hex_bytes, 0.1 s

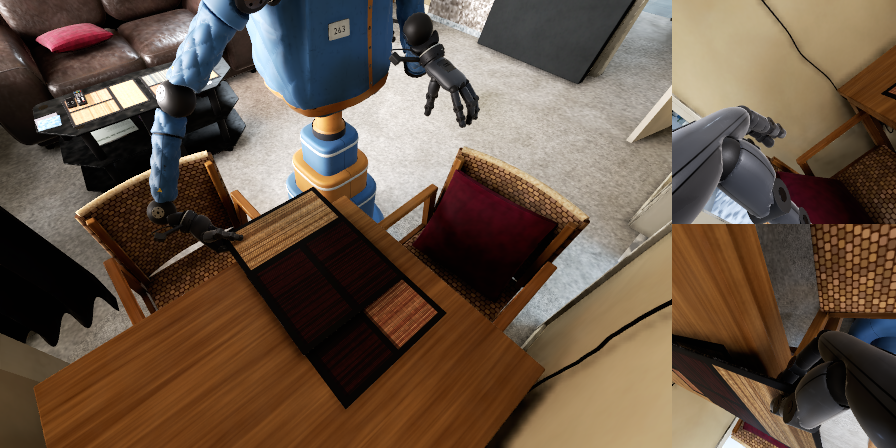R -275 734 524, 97 -19 -13, 18 98 -8, 0, tips 17 38 123, 24 52 125, 6 51 123, -13 50 120. L 280 501 750, 17 97 -20, -61 26 75, 96, tips 17 13 122, 29 -106 123, 6 -107 125, -18 -107 121. Camera 757, -1 79 62, 100 1 0

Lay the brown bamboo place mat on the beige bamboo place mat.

7FA8497F97D380D80FFFF800800800800800800800800800800800800800800800800800800000800800800800800800800800800800800800
